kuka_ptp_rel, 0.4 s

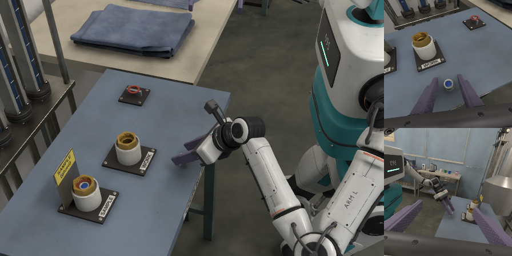R joints 21 64 3 98 -39 86 -61, 408 -255 287, 8 98 -20, 100 -8 0, 128. L joints 35 41 -50 127 -148 73 35, 487 86 43, 60 -36 -72, -51 -86 0, 49. Torso joints 346. Camera 427 898 940, 3 -71 -70, -100 -4 -1

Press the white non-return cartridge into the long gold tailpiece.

L: PTP_REL {A1 -0.18, A2 -0.13, A3 -0.18, A4 -0.17, A5 -0.35, A6 -0.21, A7 0.03}
L: GRIP(14.3)
